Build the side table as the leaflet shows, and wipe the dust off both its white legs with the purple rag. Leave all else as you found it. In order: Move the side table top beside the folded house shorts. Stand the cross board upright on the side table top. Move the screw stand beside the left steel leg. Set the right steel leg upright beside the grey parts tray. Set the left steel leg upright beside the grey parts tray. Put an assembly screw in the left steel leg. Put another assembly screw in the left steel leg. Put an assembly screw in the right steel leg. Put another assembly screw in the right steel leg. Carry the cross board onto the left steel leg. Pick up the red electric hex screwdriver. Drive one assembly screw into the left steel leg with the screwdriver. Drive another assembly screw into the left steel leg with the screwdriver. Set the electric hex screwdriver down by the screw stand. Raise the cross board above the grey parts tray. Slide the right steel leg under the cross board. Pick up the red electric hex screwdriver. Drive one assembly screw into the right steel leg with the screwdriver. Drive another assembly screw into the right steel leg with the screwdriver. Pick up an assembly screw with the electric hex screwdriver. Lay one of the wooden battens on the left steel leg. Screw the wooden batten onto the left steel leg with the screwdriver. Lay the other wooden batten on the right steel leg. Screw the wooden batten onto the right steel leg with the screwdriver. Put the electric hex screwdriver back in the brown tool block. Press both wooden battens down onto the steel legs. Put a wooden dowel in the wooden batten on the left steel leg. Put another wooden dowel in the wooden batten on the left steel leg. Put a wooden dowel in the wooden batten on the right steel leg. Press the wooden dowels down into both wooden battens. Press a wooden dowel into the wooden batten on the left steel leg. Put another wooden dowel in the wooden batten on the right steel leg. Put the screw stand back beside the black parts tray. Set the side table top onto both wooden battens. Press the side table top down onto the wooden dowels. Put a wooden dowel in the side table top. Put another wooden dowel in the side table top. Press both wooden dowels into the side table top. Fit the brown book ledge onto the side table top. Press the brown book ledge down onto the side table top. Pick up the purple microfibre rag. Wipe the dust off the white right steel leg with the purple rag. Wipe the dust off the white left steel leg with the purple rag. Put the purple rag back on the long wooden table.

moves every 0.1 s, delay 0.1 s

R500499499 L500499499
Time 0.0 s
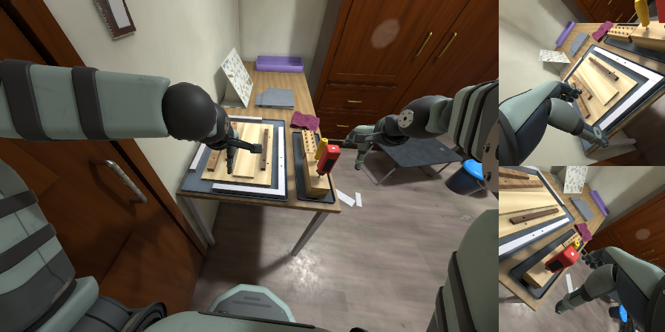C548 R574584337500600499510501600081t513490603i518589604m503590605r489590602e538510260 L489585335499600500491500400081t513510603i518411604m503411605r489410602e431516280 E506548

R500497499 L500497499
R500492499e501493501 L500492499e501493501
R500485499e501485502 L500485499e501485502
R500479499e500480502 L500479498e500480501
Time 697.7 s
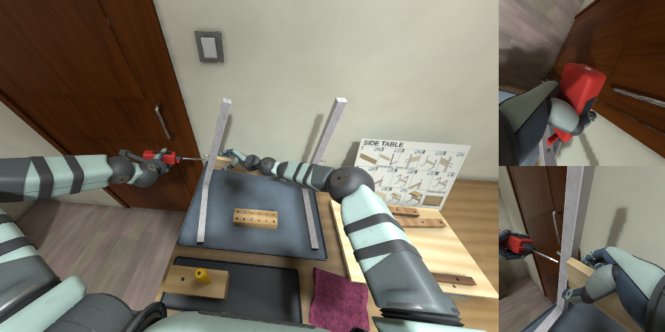C548 R473629370414549489475477594050t513508604i518570605m503571605r489570602e558578304 L418617373513499599538408494010t518474601i518449604m503454601r490446601e394547280 E506548

R507499492500501500500 L506498494 B506502504
R508500490 L508498492500501500500 B510503505
R509500489500501500500 L509499491 B512504505
R510500489500501500500 L509499491500501500500 B512505506
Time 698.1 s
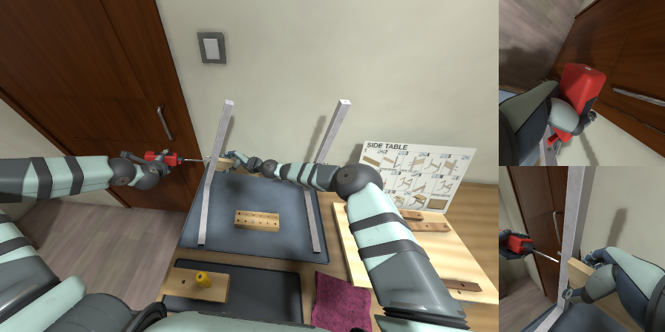C548 R475628367413549490476477594050t513508604i518570605m503571605r489570602e561575304 L421616370513499599538408493010t518474601i518449604m503454601r490446601e394547280 E506548

R510499488500501500500 L510498490500502500500 B511504506
R508498488 L508498490 B510503505
R506498490500501501500 L506497492 B507503504
R504499494 L505498496 B504502502
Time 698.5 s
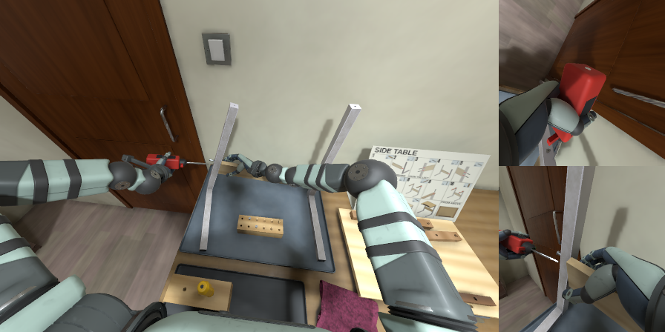C548 R479629362413548491478478595050t513508604i518570605m503571605r489570602e565571303 L424617366515499599538408493010t518474601i518449604m503454601r490446601e394546279 E506548

L502498498
hold
hold
R501498499501499500500t500497500i500504500m500504500r500504500
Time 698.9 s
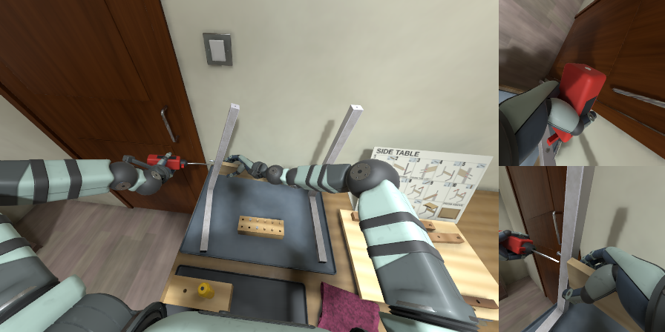C548 R479628362413548491478477595050t513508604i518570605m503571605r489570602e566571304 L425616366515498599538408493010t518474601i518449604m503454601r490446601e394546280 E506548

R502497501501498500500t500494500i500507500m500507500r500507500
R503494505502495500500m500506500
R504491509504492501500
R503490509504491501500
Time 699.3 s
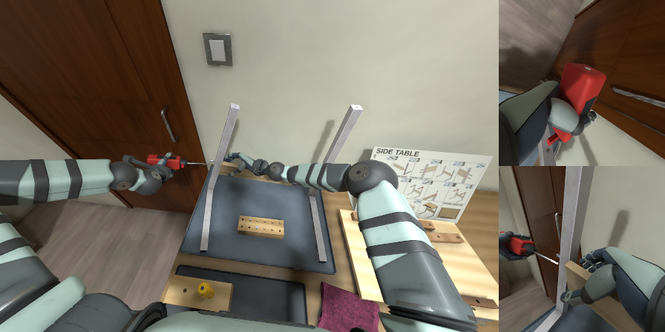C548 R480626364413548487471474592062t512502604i518577605m503577605r489577603e565573304 L425617366515498599538408493010t518474601i518449604m503454601r490446601e394546280 E506548

R502491508504492501500
R498492505503494501500
R495494501
R492495499500499500500
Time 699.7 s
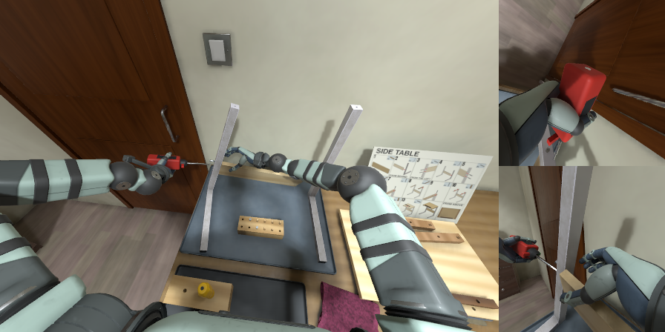C548 R480624367414548481463470588063t512502604i518577605m503577605r489577603e563577304 L425617366515499599538408493010t518474601i518449604m503454601r490446601e394546280 E506548

R491496498 Lt504463480r501506498
R492497498
R493497498
R495498498
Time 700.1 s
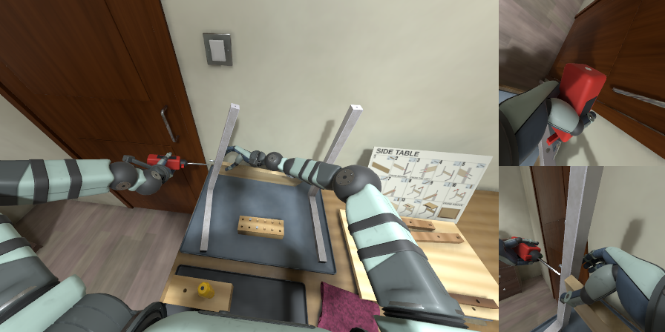C548 R475622367415548480463471588063t512502604i518577605m503577605r489577603e560577304 L425617366515498599538408493010t517474601i518449604m503454601r491446601e394546280 E506548

R498498498
hold
hold
R501499498
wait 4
R501499498
hold
R501499499
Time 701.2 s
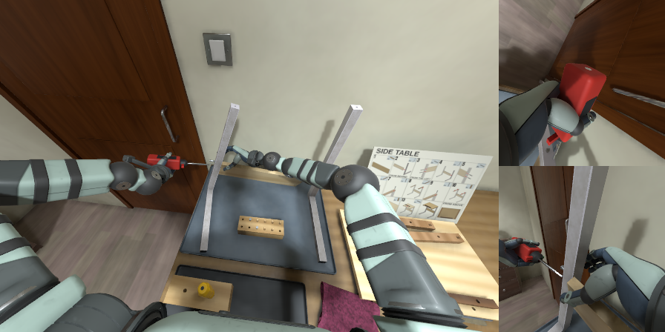C548 R474622367415548480463471588063t512502604i518577605m503577605r489577603e559577304 L425617366515498599538408493010t517474601i518449604m503454601r491446601e394546280 E506548

hold
hold
Rt501507500i500494500m500494500
R501499498t503520500i500484500m500484500
Rt503527500m500485501
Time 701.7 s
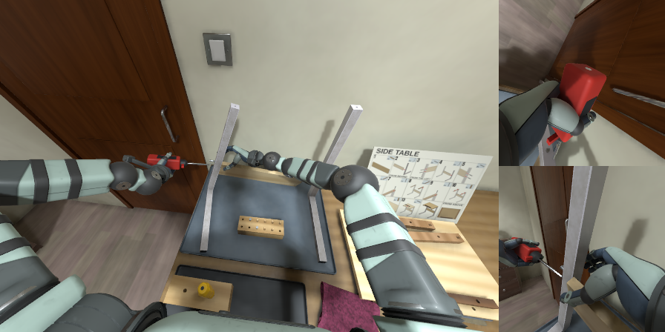C548 R474622367415548480463471588060t513503605i518576605m503576605r489577603e559577304 L425617366515498599538408493010t517474601i518449604m503454601r491446601e394546280 E506548

Rm500485500
Rt503531496i499491500
Rt503537491i499488499m500490499
Rt503541486m501486497
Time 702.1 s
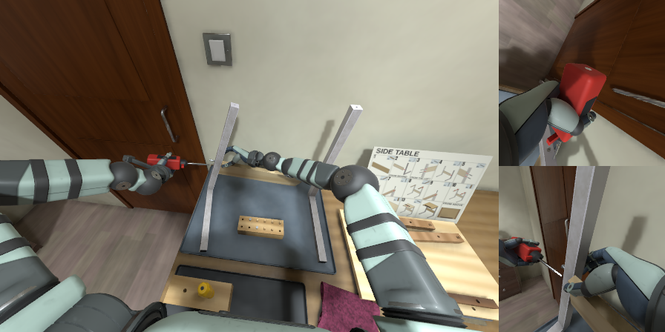C548 R474623367415548480463471588034t515519607i517569606m503563607r489577603e559577304 L425617366515499599538408493010t517474601i518449604m503454601r491446601e394546280 E506548

Rt502541485
Rt501538485
Rt500536486
Rt499533488m501482495
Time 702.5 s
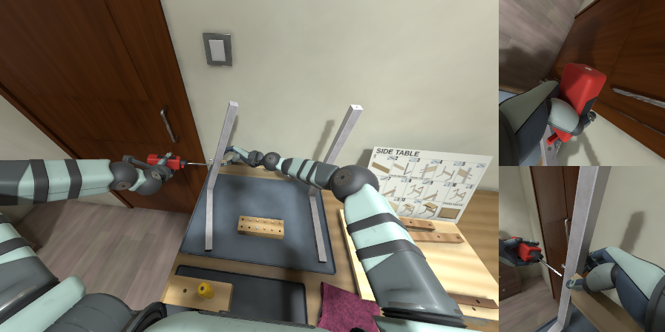C548 R474623367415548480463471588032t514524607i517572606m503566608r489577603e559577304 L425617366515499599538408493010t517474601i518449604m503454601r491446601e394546280 E506548

Rt499530489
Rt498528491
Rt497525492 Lt506463480r500505499
Rt496523492
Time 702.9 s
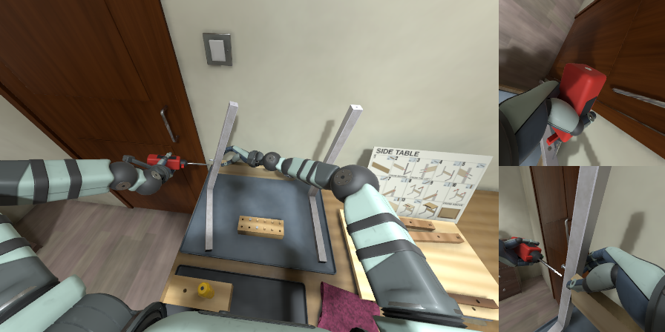C548 R474623367415548480463471588032t513523607i517571606m503565608r489577603e559577304 L425617366515498599538408493010t517474601i518449604m503454601r491446601e394546280 E506548

Rt495520493
Rt495520493i501486499m501483495
Rt495522492m501483495
Rt495526491
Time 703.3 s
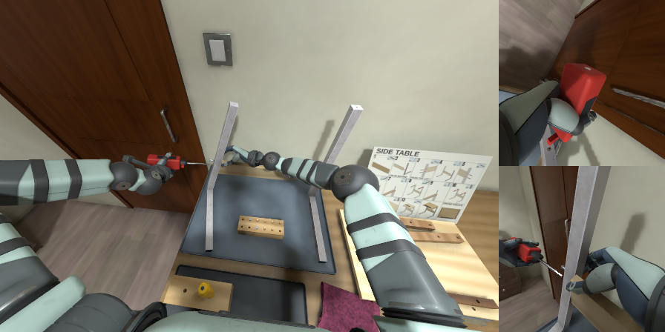C548 R474622367415548480463471588033t512520606i517569606m503563608r489577603e559577304 L425617366515499599538408493010t518474601i518449604m503454601r490446601e394546280 E506548

Rt496531489m501484495
Rt496536486
Rt497540483
Rt496541482
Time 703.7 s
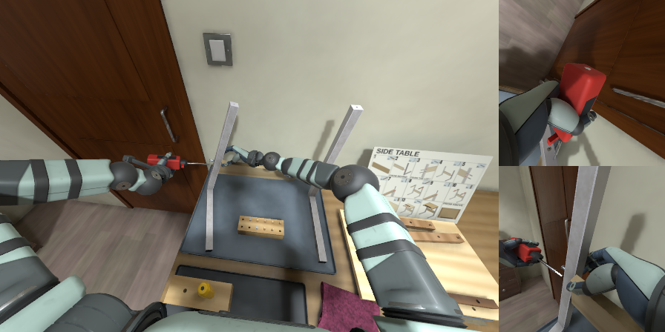C548 R474622367415548480463471588032t512522606i517570606m502564608r489577603e560576304 L425617366515498599538408493010t518474601i518449604m503454601r490446601e394546280 E506548

hold
Rt496540481
Rt496540481
hold
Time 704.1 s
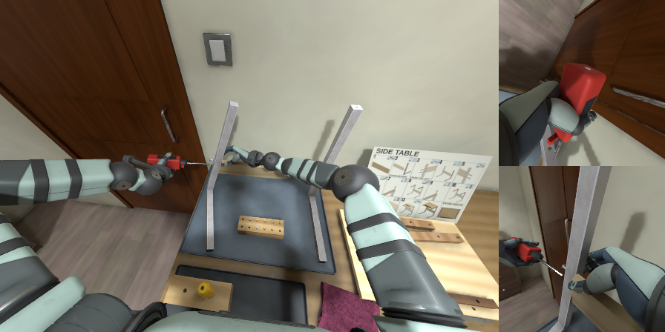C548 R474622367415548480464471589032t511525606i517572606m502566608r489577603e559577304 L425617366515498599538408493010t518474601i518449604m503454601r490446601e394546280 E506548

hold
Rt501535485
R501499499t506535485
Rm502480494
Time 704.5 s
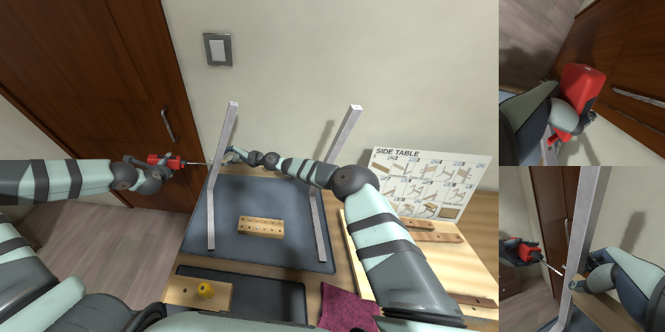C548 R474622367415548480463471589032t511525606i517572606m502566608r489577603e559577304 L425617366515498599538408493010t518474601i518449604m503454601r490446601e394546280 E506548

hold
hold
Rt502535484
hold
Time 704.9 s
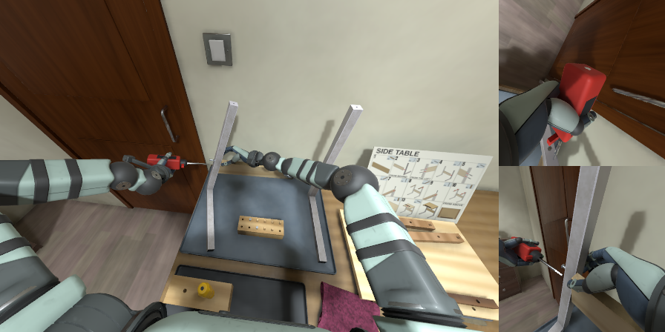C548 R474623367415548480463471588031t513525606i518572606m503566608r489577603e559577304 L425617366515499599538408493010t518474601i518449604m503454601r490446601e394546280 E506548

Rt502535485
hold
Ri500485499
hold
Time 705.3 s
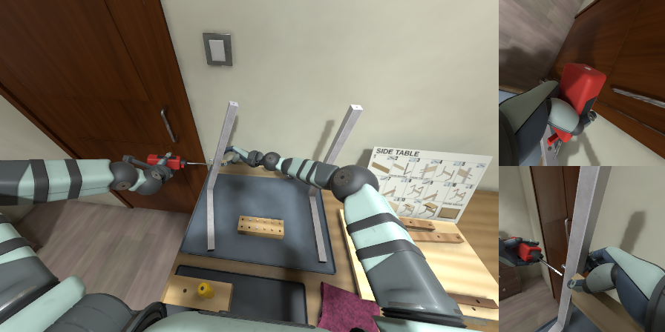C548 R474623367415548480463471588031t513525606i518572606m503566608r489577603e559577304 L425617366515499599538408493010t518474601i518449604m503454601r490446601e394546280 E506548

Rt502535485
hold
Rt501535485
hold
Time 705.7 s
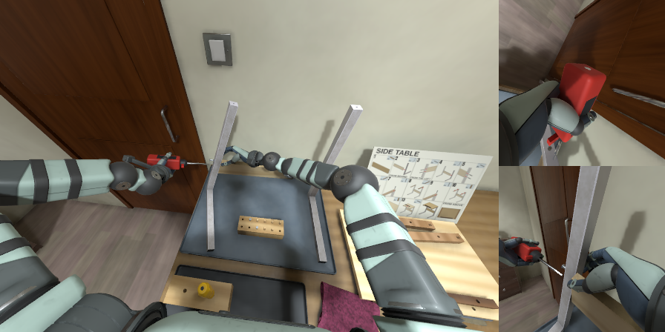C548 R474623367415548480463471588031t513525606i518572606m503566608r489577603e559577304 L425617366515499599538408493010t518474601i518449604m503454601r490446601e394546280 E506548

hold
Rt503535485i500490499m501491497
Ri500485499m501486497
hold
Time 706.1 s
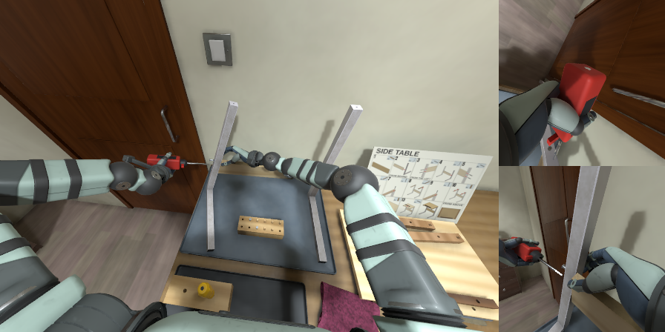C548 R474623367415548480463471588031t513526606i518573606m503567608r489577603e559577304 L425617366515498599538408493010t518474601i518449604m503454601r490446601e394546280 E506548

Ri500482499m501483496
Rm501484496
hold
hold
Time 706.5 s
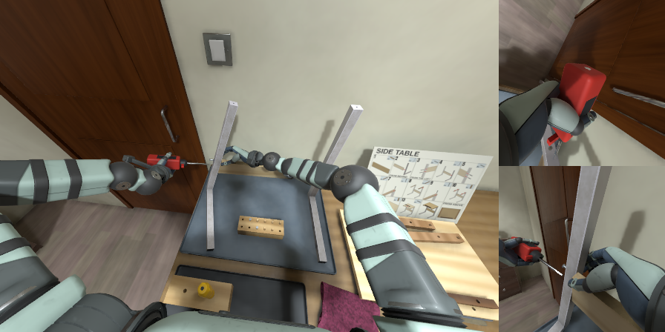C548 R474623367415548480463471588031t513527606i517574606m503568608r489577603e559577304 L425617366515499599538408493010t518474601i518449604m503454601r490446601e394546280 E506548

Rt503534485m501485497
Ri500483499
hold
hold
Rt501518494i500491500m501492498 L498498498
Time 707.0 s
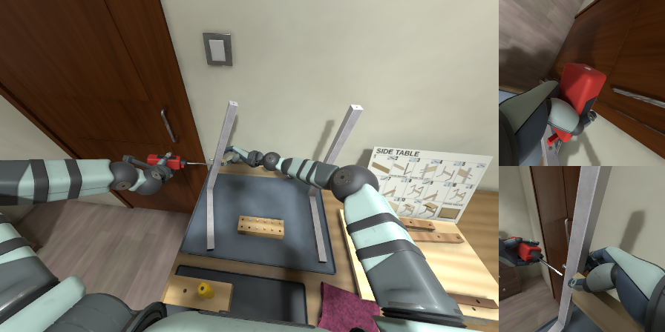C548 R474623367415548480463471588031t513527606i517574606m503568608r489577603e559577304 L425617366515499599538408493010t518474601i518449604m503454601r490446601e394546280 E506548

Rt500499500i500499500m500499500 L494497498
Ri500501500m500501500r500501500 L490492500501501500500
L490485503502503499500t504463480r500506498
Rt500501500i500501501m500501500r500502500 L498475507504505499500
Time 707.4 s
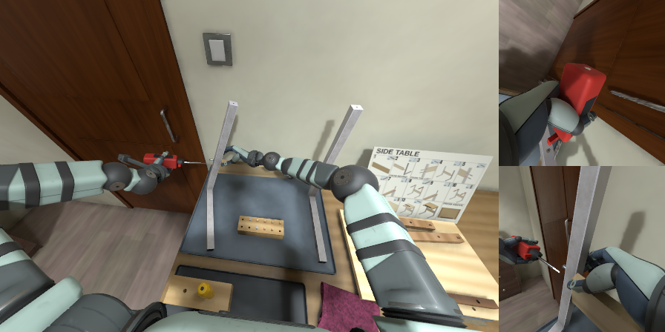C548 R474622367415548480463471588036t512524606i517575606m502569608r489578603e559577304 L421615367516497599538408491010t518474601i518449604m503454601r490446601e392547277 E506548

Rt500500499i500501500m500501499r500502500 L507467511505506498500
Rt501496499i500505500m500505499r500505500 L513463514505507498500
Rt501491498i501511498m501505498r500508500 L515462515506508499500
Rt500486498i501512498m501505498r500508500 L514462514506507498500
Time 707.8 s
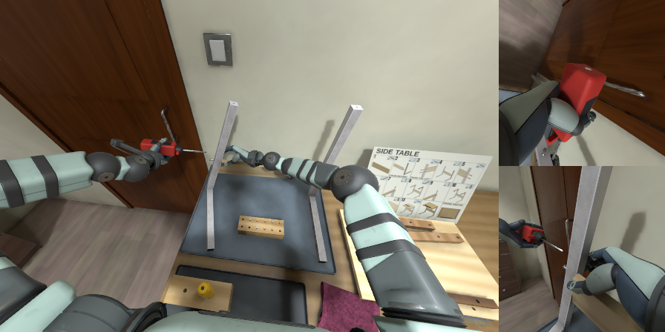C548 R474622367415548480463470588045t513520605i517581606m503574607r489583603e559577304 L425599374527488596533408479010t517474601i518449604m503454601r490446601e390545272 E506548

Rt500483499m501505498r501507500 L513461514506507498500
R502499498t500485500i500503499m500504499 L514461514506507498500
R504500499t500491500m500502500 L515462513506508498500
R509500500m500499500 L515462514506508498500
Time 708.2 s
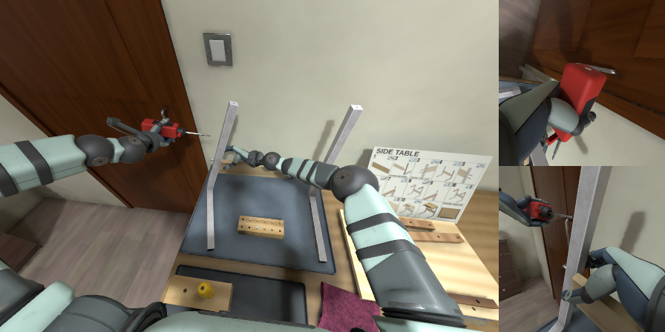C548 R475623367415548480463471588068t513503605i518589604m503579605r490590603e560577304 L432583380537479591527409468010t517474601i518449604m503454601r490446601e392542272 E506548

R513501501 L514462514505507499500
R515502502 L514464513505507499500
R516503502 L512468511505506498500
R516503502500501499500 L508477507503504499500
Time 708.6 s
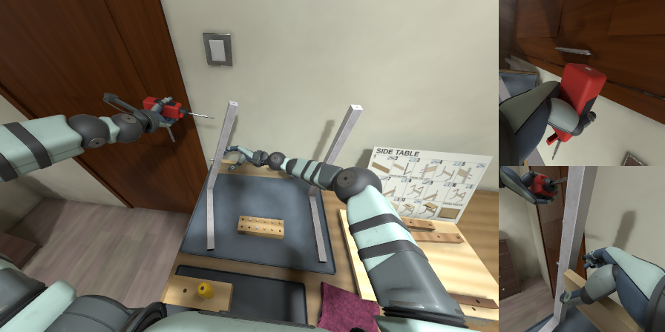C548 R480624368415548480463471588069t513502604i518589604m503577605r490590603e562578304 L437569386544472585521411459010t517474601i518449604m503454601r490446601e394539273 E506548

R513504501499503497500 L505487503502502500500
R509506501497507494500r500499499 L502494500
R507508501495510492500i500499501r500498499
R505510500494511491500i500498501r500498500
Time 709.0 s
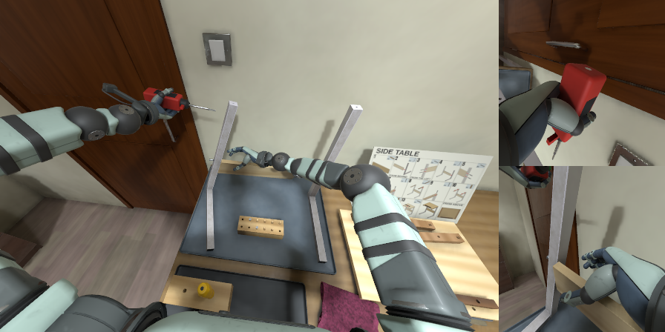C548 R485627370417554486470478593069t513502604i518589604m503577605r490589602e564573304 L438565388547469583520412456010t517474601i518449604m503454601r490446601e395538274 E506548

R505511500494511490500r500498500
R505511500494511490500i500498501r500497500
R504509500495510491500i500498501r500497500
R503505500497506494500i500497500r500497500 L502498498
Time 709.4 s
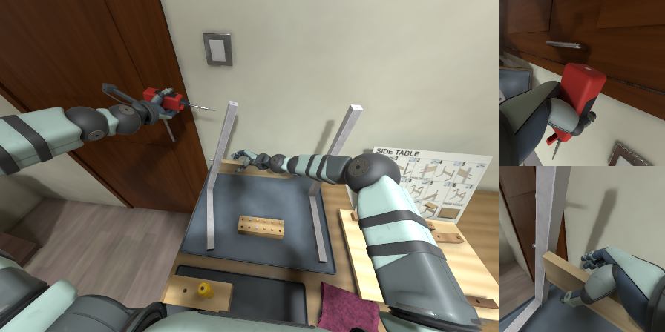C548 R487633371424565494483489598067t513502604i518586605m503577605r490586602e562565303 L438565388547469583520412456010t517474601i518449604m503454601r490446601e395538274 E506548

R502502499498503497500i500497500r500497500
Ri500498500 Lt506463480i497533483
Ri500501499r500497500
Ri500500498
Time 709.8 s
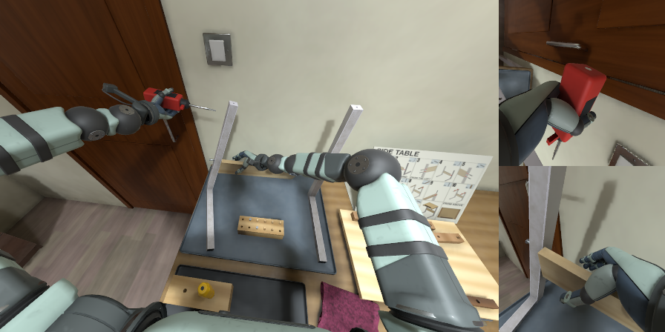C548 R487634371426567494485492599064t513502604i517579607m503577605r490582602e561564303 L438565388547469583520412456010t518474601i518449604m503454601r490446601e395538274 E506548

Ri500501498r500497500
Ri500499498r500497500
Ri500499499r500497500
Ri500498500
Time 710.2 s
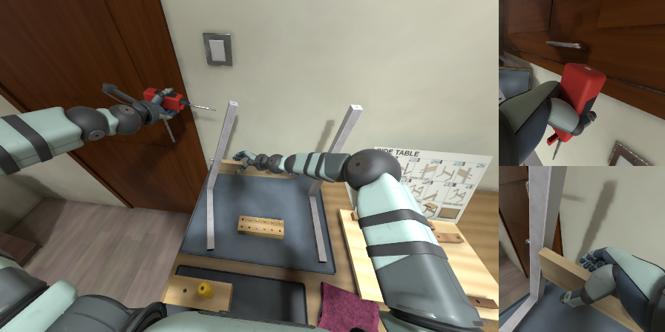C548 R487634371426567494485492599063t513502604i517578605m503577605r490578602e561564303 L438565388547469583520412456010t518474601i518450603m503454601r490446601e395538274 E506548

Ri500498500
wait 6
R496504499t500504500i500495500m500497500r499496500
R491509498501501500500t500508500i500492500m500493500r499493500
R489510498t500510500i500490500m500490500r500490500
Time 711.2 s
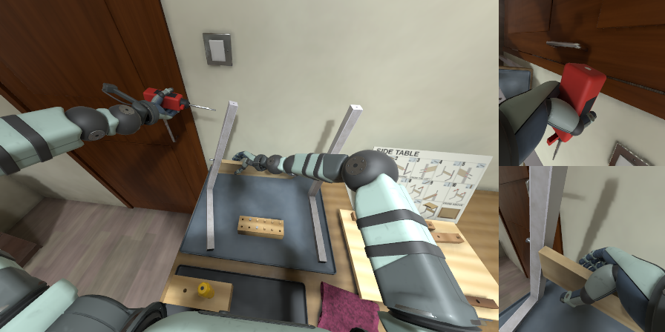C548 R485636371426567495485491599056t513505604i517572605m503574605r489574602e559566304 L438565388547469583520412456010t518474601i518450603m503454601r490446601e395538274 E506548

R490509498t500510500i500494500m500489500r500490500
R494505498t500504500i500495500m500495500r500495500
Rt500503500i500497500m500496500r500496500
Rt500503500i500497500
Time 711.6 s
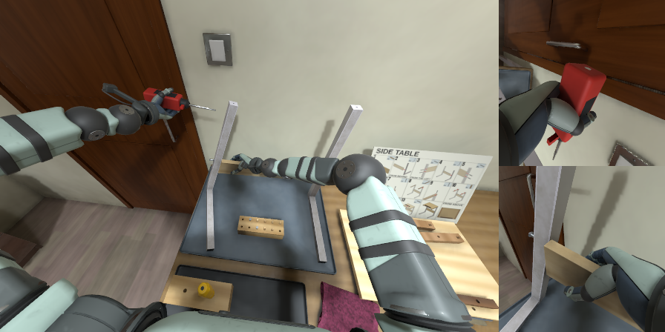C548 R482638371426567496486491599039t513513604i517565605m503565605r489566602e557568304 L438565388546469583520412456010t518474601i518450603m503454601r490446601e395538274 E506548

Rt501516497i500491499m500494499
Rt500501500i500499500m500499500
Rm500501500
Rt499497501i500500501m500499500r500498500
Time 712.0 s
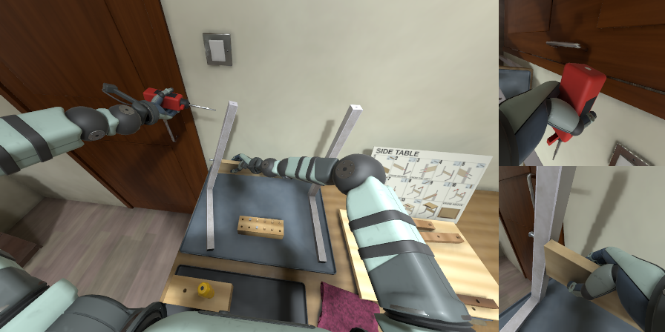C548 R482638371426567496486491599029t513520604i517561605m503562605r489564602e557568304 L438565388547469583520412456010t518474601i518450603m503454601r490446601e395538274 E506548

Rt500503500i500496500m500495500r500495500
Ri500495500r500495500
Rt500504500i500495500m500495500r500495500
Rt500504500i500495500m500495500r500495500
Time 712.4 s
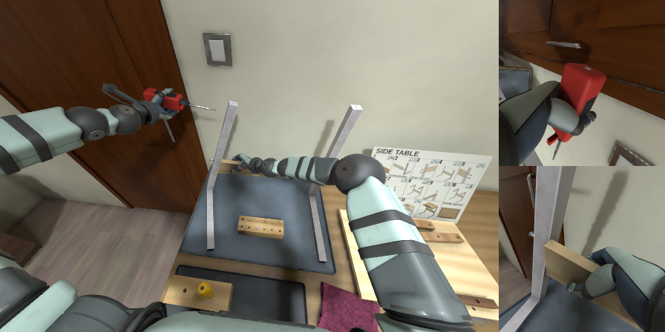C548 R482638371426567496486491599025t513520604i517558605m503558605r489559602e557568304 L438565388547469583520412456010t518474601i518450603m503454601r490446601e395538274 E506548

Ri500495500m500495500r500495500
Rt500503500i500495500m500495500r500495500
Rt500498500i500495500m500495500r500495500
Ri500495500m500495500r500495500
